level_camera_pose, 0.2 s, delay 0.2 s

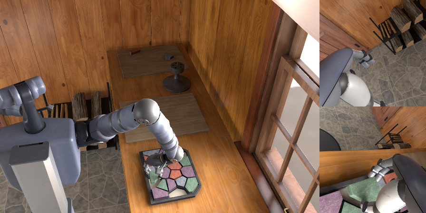R -32 1244 982, 0 100 0, -83 0 55, 46, tips 15 14 124, 24 75 125, 6 75 125, -10 42 56, -22 41 51. L -644 1198 1268, 0 100 0, 34 0 -94, 85, tips 15 3 125, 24 -97 125, 6 -97 126, -10 -40 66, -21 -39 59. Base. Camera 2143, 0 64 76, 100 0 0
R492811496500600500417500555046t500500500i500500500m500500500r500500500l500500500 L339799567500600500534500406085t500500500i500500500m500500500r500500500l500500500 B500500500

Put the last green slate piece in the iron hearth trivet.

R492815496500600500418500557031t500513499i499494499m500493498l501500500 Ll501500499
